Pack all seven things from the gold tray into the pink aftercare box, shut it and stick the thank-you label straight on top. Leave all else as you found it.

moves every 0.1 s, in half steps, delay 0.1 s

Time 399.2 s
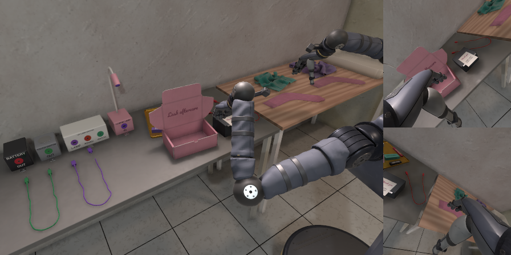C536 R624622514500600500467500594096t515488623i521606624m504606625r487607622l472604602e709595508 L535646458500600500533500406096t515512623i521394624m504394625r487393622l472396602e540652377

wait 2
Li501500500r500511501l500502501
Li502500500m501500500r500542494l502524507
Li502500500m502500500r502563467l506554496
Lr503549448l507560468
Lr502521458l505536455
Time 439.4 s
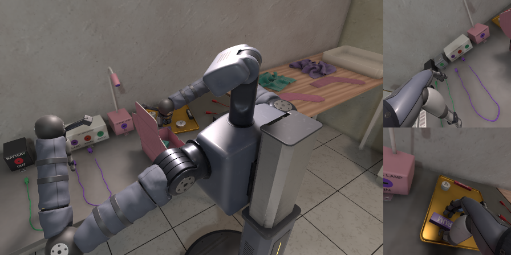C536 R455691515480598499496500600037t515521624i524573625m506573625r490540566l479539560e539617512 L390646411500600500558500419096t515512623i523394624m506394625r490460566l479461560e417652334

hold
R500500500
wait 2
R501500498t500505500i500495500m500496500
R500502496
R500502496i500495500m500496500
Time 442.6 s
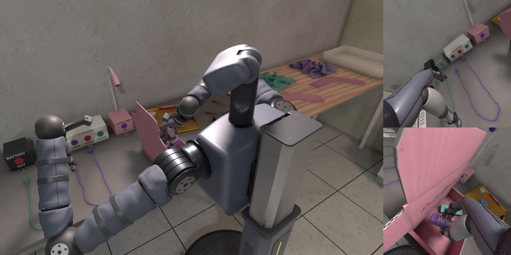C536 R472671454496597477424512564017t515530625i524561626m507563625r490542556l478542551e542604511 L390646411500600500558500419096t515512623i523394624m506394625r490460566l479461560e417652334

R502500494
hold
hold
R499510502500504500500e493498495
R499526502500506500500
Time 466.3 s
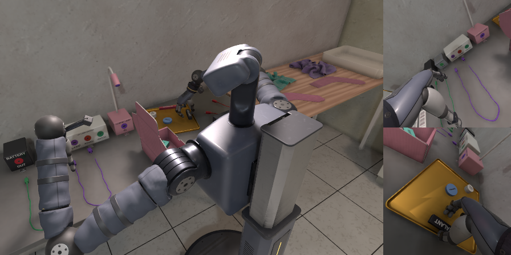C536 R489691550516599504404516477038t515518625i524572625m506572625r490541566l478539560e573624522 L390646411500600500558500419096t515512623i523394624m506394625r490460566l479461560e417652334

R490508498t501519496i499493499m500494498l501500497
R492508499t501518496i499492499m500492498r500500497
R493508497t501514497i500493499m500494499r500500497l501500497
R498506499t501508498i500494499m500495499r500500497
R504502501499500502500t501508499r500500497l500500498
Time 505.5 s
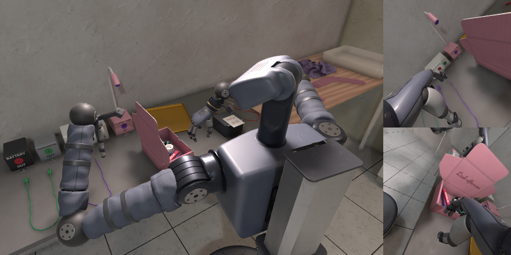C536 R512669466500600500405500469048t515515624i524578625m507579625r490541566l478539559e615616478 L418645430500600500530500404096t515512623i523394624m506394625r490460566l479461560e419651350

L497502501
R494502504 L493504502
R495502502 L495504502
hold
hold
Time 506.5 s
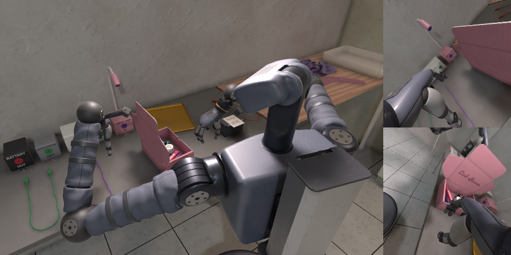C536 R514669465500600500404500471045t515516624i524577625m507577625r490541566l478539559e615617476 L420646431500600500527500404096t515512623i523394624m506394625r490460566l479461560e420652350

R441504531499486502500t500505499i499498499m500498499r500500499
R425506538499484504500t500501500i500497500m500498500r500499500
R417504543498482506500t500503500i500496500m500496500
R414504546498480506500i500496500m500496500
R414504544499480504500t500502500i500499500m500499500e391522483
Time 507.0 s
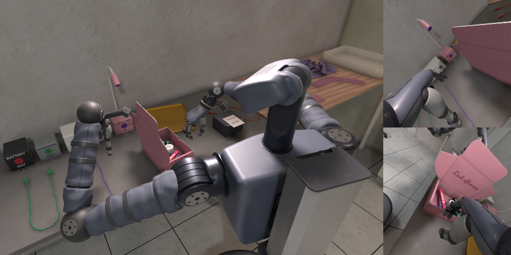C536 R496670474497600498410496457027t515525624i524567625m507568625r490540566l478539559e593625476 L420646431500600500527500404096t515512623i523394624m506394625r490460566l479461560e420652351

R421504542500482504500t500506499i500497500m500498500r500501499l501501499e394510476
R432502538500484504500t500501500i500499500m500499500r500501500l501500500
R451502526500490504500t500505499i499497499m500497499r500500499l500500499
R472500517501494503500t500498500i500501500m500500501r500500501l500500501
R490500509
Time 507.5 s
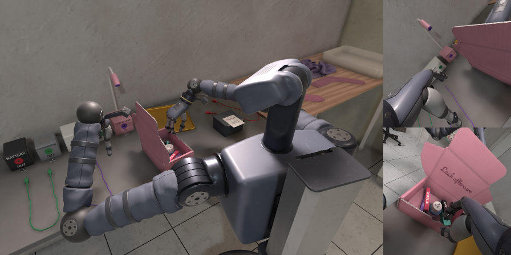C536 R478671483495600496417493445020t515530624i523564625m507565625r490540565l479539559e570628469 L420646431500600500527500404096t515512623i523394624m506394625r490460566l479461560e420652351

Rm500501501
hold
R499500502500500500500
hold
hold
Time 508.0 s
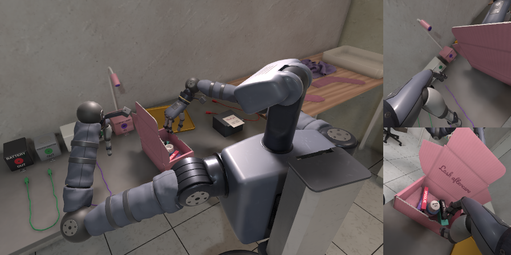C536 R477671484494600496417493444024t515527624i524566625m507566626r490540566l479539560e569628468 L420646431500600500527500404096t515512623i523394624m506394625r490460566l479461560e420652351

hold
hold
R503508499
R503520499
R503534499
R500542500
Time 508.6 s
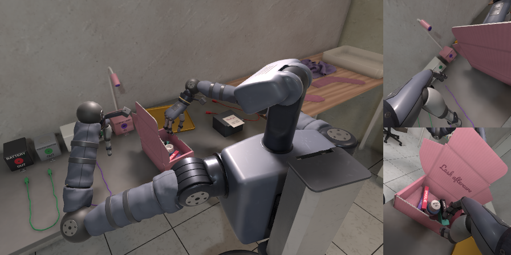C536 R477674483494600496417493444024t515527624i524566625m507566626r490540566l479539560e569630469 L420646431500600500527500404096t515512623i523394624m506394625r490460566l479461560e420652351

R500536500
R500526500
hold
R501504498
hold
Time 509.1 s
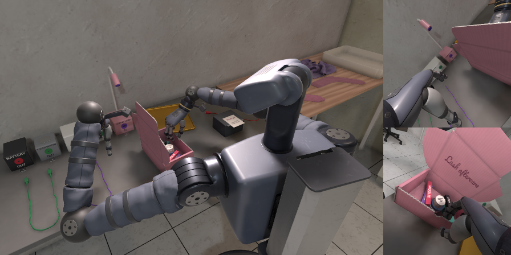C536 R477681483494600496417493444024t515527624i524566625m507566626r490540566l479539560e569633468 L420646431500600500527500404096t515512623i523394624m506394625r490460566l479461560e420652351

R502500501
Rt500503500i500496500m500495499
R500500500t500504500m500494499
R500502500i500495500m500494500
Rt500503500i500495500m500495500
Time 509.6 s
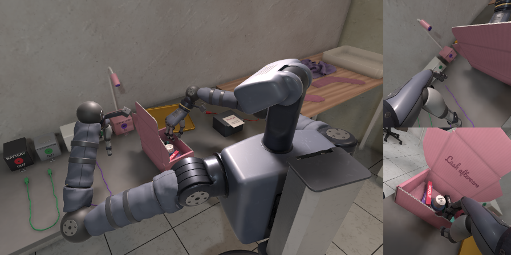C536 R477681483494600496417493444017t515530624i524562625m507561625r490540566l479539560e569634468 L420646431500600500527500404096t515512623i523394624m506394625r490460566l479461560e420652351

Rt500503500i500495500m500495500
Ri500495500m500495500
Rt500503500i500495500m500495500
Rt500503501i500495500m500495500
Rt500503501i500495500m500496500
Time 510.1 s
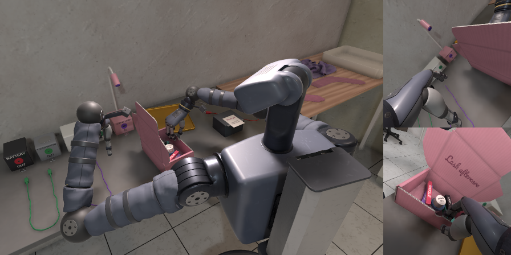C536 R477681483494600496417493444005t515534624i524555626m507554626r490540566l479539560e569634468 L420646431500600500527500404096t515512623i523394624m506394625r490460566l479461560e420652351

Rt500504500m500500499 Lt500496501i500507501m500504500
Rt500506500 Lt500495501i500508501m500505500
Rt500503499i499498499m499498499 Li500507500m500505500
Rt501512496i498493497m499493498r500500498l500500499 Lt500493500i501505500m500505500
Rt502521491i496487495m499488495r500500497l500500497 Li501505500m500505500
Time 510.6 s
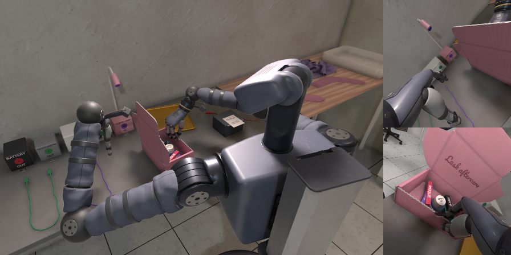C536 R477681483494600496417493444000t515537625i524552626m506553625r490540566l479539560e569634468 L420646431500600500527500404091t515507624i523404625m506399625r490460566l479461560e420652351

Rt503528487i496485493m499486492r500500497l501500497 Lt500494500i500506500m500505500
Rr500500497 Lt500494500i500506500m500505500
Ri495485493r500500497l501501498 Lt500493500i500506500m500505500
Rt503528487i494486494r500500497l500500498 Lt500494500i500506500m500505500
Ri493487494m501488493r500500497l500500498 Lt500494500i500506500m501505500
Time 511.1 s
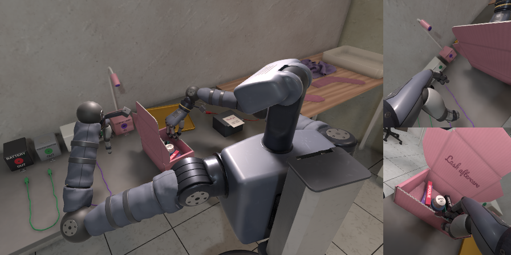C536 R477681483494600496417493444000t516538625i527549625m504550624r490540562l479540556e569634468 L420646431500600500527500404071t515496624i524413625m506407625r490460566l479461560e420652351

Rr500500497l500500498 Lt500494500i500505500m501505500
Lt500494500i500505500m500505500
Ri492487494m499488494r500501498l500501498 Lt500495500i500505500m500505500
Lt500496500i500505500m500505500
Lt500496500i500505500m500505500
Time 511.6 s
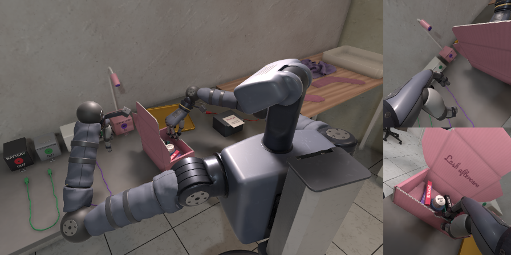C536 R477681484494600496417493444000t516538624i524550625m507550625r491541558l479540553e569634468 L420646431500600500527500404054t515488624i524421625m506415625r490460566l479461560e420652351

Ri497485493r499501499l500501499 Lt500496500i500505500m500505500
Lt500496500i500505500m500505500
Lt500496500i500505500m500505500
Ri493487494r500501499 Lt500496500i500505500m500505500
Lt500496500i500505500m500505500
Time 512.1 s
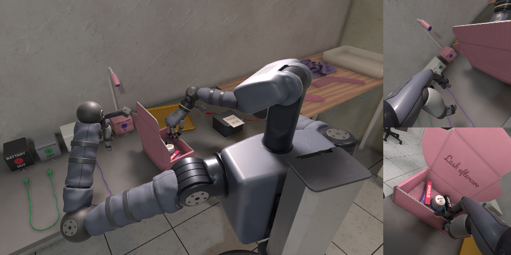C536 R477681484494600496417493444000t517538625i527549625m508550625r490542557l478542552e569634468 L420646431500600500527500404041t515482624i524429625m506423625r490460566l479461560e420652351

Lt500496500i500505500m500505500
Lt500496500i500505500m500505500
Lt500496500i500505500m500505500
Lt500496500i500505500m500505500
Lt500496500i500505500m500505500
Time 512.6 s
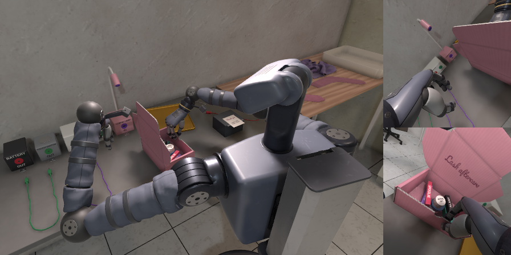C536 R477681483494600496418493444000t515538624i519550625m507550625r490542556l478542551e569634468 L420646431500600500527500404027t515476624i524437625m506432625r490460566l479461560e420652351

Lt500496500i500505500m500505500
Rt502528487m497487492r500501499 Lt500496500i500505500m500505500
Lt500496500i500505500m500505500
Lt499496500i500505500m500505500
Lt499496500i500505500m500505500
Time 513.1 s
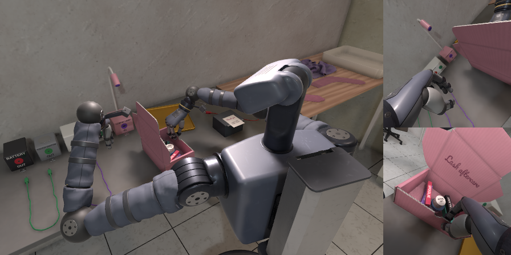C536 R477681483494600496418493444000t515538624i519550625m508550625r490543556l478542551e569634468 L420646431500600500527500404013t516470624i524445626m506440625r490460566l479461560e420652351

Lt500495500m500505500
Lt500495500m500505500
Rt501528487 Lt500495500m500505500
Lt500495500m500505500
R502500501500502500500 Lt500495500
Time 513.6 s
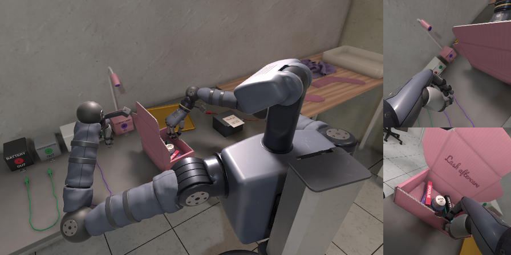C536 R477681483494600496418493444000t515538624i519550625m508550625r490543556l478542551e569634468 L420646431500600500527500404000t515463624i524449626m506447626r490460566l479461560e420652351

R506500500500506500500 Lt500495500
R511500500500512500500t501528487m497486491 Lt500496499i499502499m500502499
R522500498500522500500e553492523 Lt502484494i498508497m499508496r500500497l500500498
R529498496500532500500e573484526 Lt502481492i497510496m499509495l500500497
R534498496500536500500e574480525 Lt501489496i498506498m499505497r500500497l501500497
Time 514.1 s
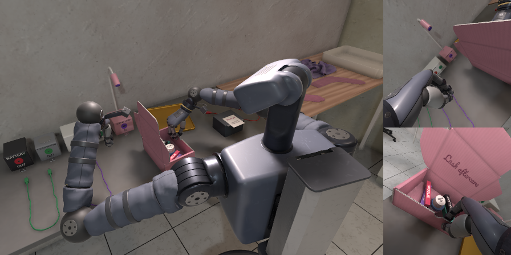C536 R480681483494600497411493454000t514538624i519550625m507550625r490543556l478542551e579632473 L420646431500600500527500404000t515457624i524450625m506451625r490460565l479461559e420652351

R534500494500538500500e567478520 Lt500498499i499501499m500501499r500500497l501499497
R533500493500538500500e561470515 Lr500500497
R531498493500538500500e554464510 Lt500498499i500501499m500501499r500500497l500500498
R531500493500538500500e545460507 Lr500499498l500500499
R531500493500538500500e540452503 Li500502500
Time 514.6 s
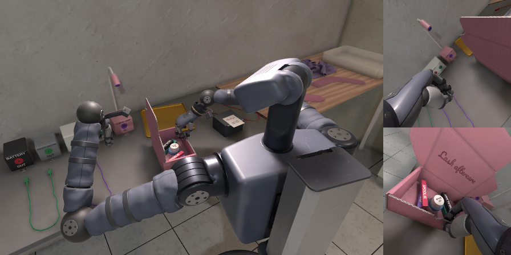C536 R489681482493600500401493487000t513538624i519549625m507551625r490543556l478542551e595624476 L420646431500600500527500404000t515458624i524450625m506450625r490460560l479460554e420652351

R531498491500538500500t502528487m498483490e530444499 Lr500499500
R532500489498538499500e523444496
R533500487498538499500e524448494 Lm500501500
R534500485500538500500e517460494 Li499502499
R534500485500538500500e521472495 Lm500502499
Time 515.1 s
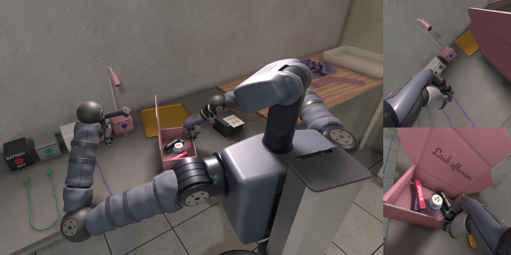C536 R498681479494600502402493521000t512538624i519548625m506552625r490543556l478542551e602610475 L420646431500600500527500404000t515459624i524450626m506450625r490459560l479460554e420652351

R531500486498538499500e516486498 Lm500502499
R529500486498538499500e511498500
R527500485500538500500e506502500
R525500484500538500500e502502501
R523500485500538500500t505528487i501489495m499481488e496502500
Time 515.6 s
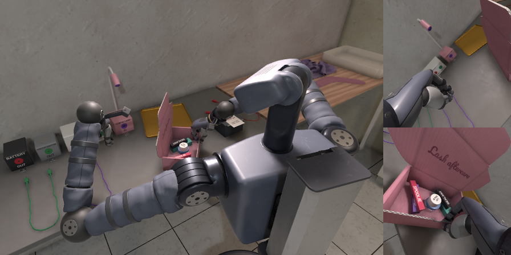C536 R506681475494600504415493552000t511538624i519548624m506552626r490543556l478542551e605609475 L420646431500600500527500404000t515459624i524450625m506450625r490459560l479460554e420652351

R520498488500538500500e489500500
R517498489500538500500t505529487i501491496e483500500
R514500492500538500500i501494497e477502499
R512500496500538500500t506530487i501496498e475500499
R509498499498538499500t507530487i501500500e471498497
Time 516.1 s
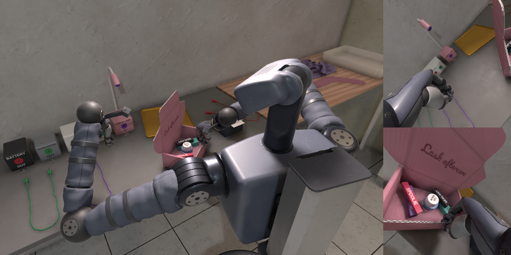C536 R510681472496600506438492578000t510537624i522545623m505553626r490543556l478542551e601610475 L420646431500600500527500404000t515459624i524450625m506450625r490459560l479460554e420652351

R504498501498538499500t508530487i501502501e467500498
R499500508500538500500
R497502514500536500500
R495500513500528500500t511528487i497490495m499480488
R496500511500518500500
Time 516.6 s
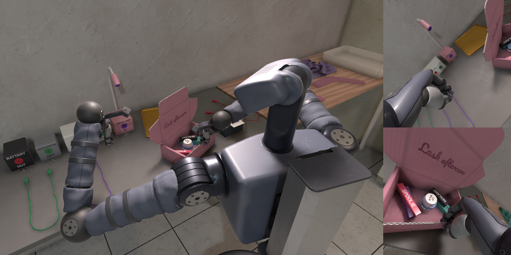C536 R511681474497600507467493594000t510538624i523546624m506554626r490543556l478542551e593611475 L420646431500600500527500404000t515459624i524450625m506450625r490459560l479460554e420652351

R498500506500510500500i497494497
hold
Ri496495498m498479488
hold
Rt511529487i497493496m498479487
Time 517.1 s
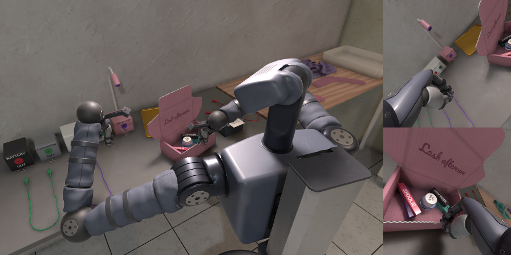C536 R510681475498600507473493596000t511537624i523545624m506553626r490543556l478542551e591611474 L420646431500600500527500404000t515459624i524450625m506450625r490459560l479460554e420652351

R494500493500502500500
R486500486500506500500e472496494
R476500480500508500500e459498490
R471498476500510500500e455502489
R473498477500510500500e456500487
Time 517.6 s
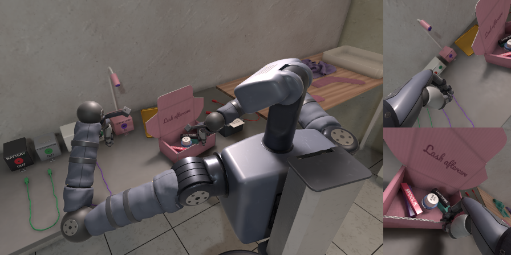C536 R507681472498600507476493597000t512537624i524546624m506553625r490543556l478542551e584611473 L420646431500600500527500404000t515459624i524450625m506450625r490459560l479460554e420652351

R479500483500508500500t511529487i496491496m498481488e466500489
R490500492e484504496
hold
R500500500t511529487i496489494m498481488
hold
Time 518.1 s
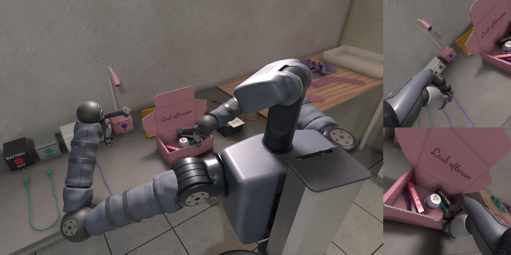C536 R503681469498600507481493598000t513537624i523547624m507552625r490543556l478542551e580611472 L420646431500600500527500404000t515459624i524450625m506450625r490459560l479460554e420652351

Rt509522491i497492496m498485491 Lt500498500i500501500m500501500l500500501
R500498500t503508498i498497499m500495498 L502500501t499511503i502488503m501488503r500500502l500500502
R500496500t500499500i499501500m500501500 L506498502500502500500t499535503i504466503m501468504l500500503
R502496501t500498500i500502500m500502500 L511498504502504501500t500550499i501453500m500450501r500500502l500500503
R502492501t500497500i500503500m500503500 L517498507504506501500t501540496i499464497m499462498r500500502
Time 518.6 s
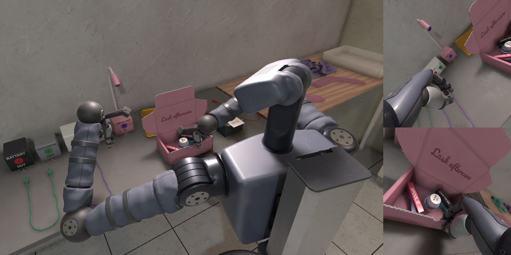C536 R503681469498600507481493598001t513535625i523548624m507553626r490543556l478542551e580611472 L421646432500600500526500403039t514481628i527426629m507427629r490459562l478460557e420652351

R500482500t500497499i500504500m500504499 L524498509504508501500i497477495m499476495
R500472500500498500500t501492500i501513501m500510500r500498504l500499502 L528496511504510501500m499490497r500500502l500501501
R501460498502488501500t502495500i500513501l501498506 L533496515504512500500r500500502
R501454498503478503500t502498500r500498507l500499504 L538498519506512500500
R503464499504470506500t501501500r500500504e541476505 L541498520507514503500r500501501l501500501
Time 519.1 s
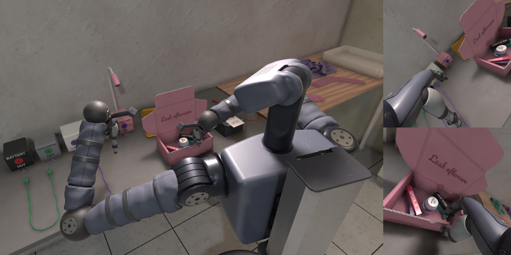C536 R503674469497600508475492596019t514528624i524562625m507563626r490541560l479540555e584607472 L428645435499600504517504402096t515512623i524398625m506394625r490459565l478461559e419651352

R502480501505464508500i500502500r500500504l500500502e545486507 L543500521507516503500
R500492500505462508500 L543500523506516500500
R500498500506464507500r500500502 L540504524506516500500
R502500501506464507500r500500502l500500502 L539504526508514501500
R503500499506464507500 L540506524508514501500
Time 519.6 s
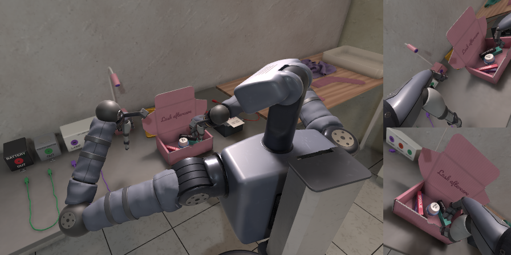C536 R502670469488599511446485583020t515529624i524564625m507564626r490541565l478540558e596606474 L439645442498599510503510401096t515512623i524398625m506394625r490460566l479461560e418648353

R501500498505462508500r500499501 L539506526507516503500
R500502500505462508500l501499501e546506503 L537510527507516503500
R502502501505464508500 L537512527508516501500
R502500501506464507500 L535512526506516500500
R500500500506464507500 L534512528506516500500
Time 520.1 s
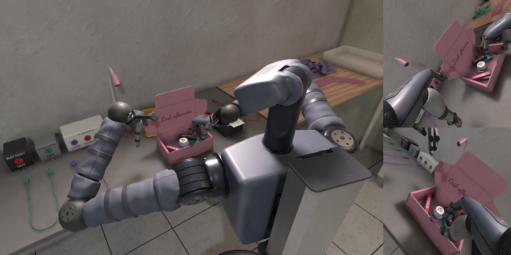C536 R502670469478597510423476559020t515529624i524564625m507564626r490540566l479539560e608609475 L449648449498598517489517402096t515512623i524398625m506394625r490460566l479461560e418648357

R499500502505464508500 L533514530508514501500
R501502503505464508500 L533516530508514501500
R502500501505464508500 L531518529507516503500
R500500500506464511500e525496497 L531520531507516503500
R500500500507466516500 L529522531508514501500
